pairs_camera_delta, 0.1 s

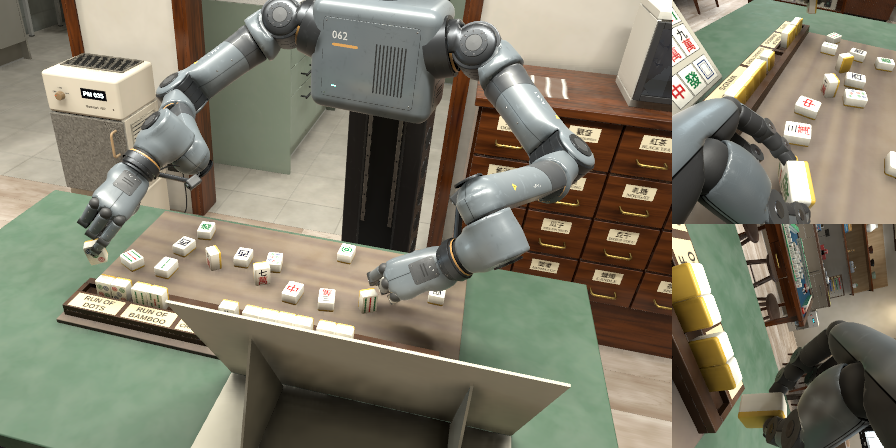R -406 31 971, -63 72 28, 2 38 -93, 7, tips 16 29 123, 25 61 125, 6 45 64, -13 42 57. L 93 97 972, -17 32 93, 93 -26 26, 20, tips 17 -20 124, 26 -70 125, 6 -45 63, -14 -43 56. Base. Camera 675, 5 -84 -53

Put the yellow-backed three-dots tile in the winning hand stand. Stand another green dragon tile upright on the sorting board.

R: position x=-4 y=+6 z=-10 rotation rx=-0.5 ry=+5.0 rz=+8.0 grip=-7 thumb thumb_x=+4 thumb_y=+12 thumb_z=-3 index index_x=-1 index_y=-12 index_z=-5 middle middle_x=+0 middle_y=+0 middle_z=-1 ring ring_x=+0 ring_y=+1 ring_z=-1 | L: position x=+16 y=+3 z=-2 rotation rx=+3.4 ry=+3.4 rz=+2.4 grip=-15 thumb thumb_x=+3 thumb_y=-14 thumb_z=-2 index index_x=-1 index_y=+12 index_z=-3 middle middle_x=+0 middle_y=+0 middle_z=+0 ring ring_x=+0 ring_y=+0 ring_z=+0 | base forward=+0 left=+0 turn_left=+0.0
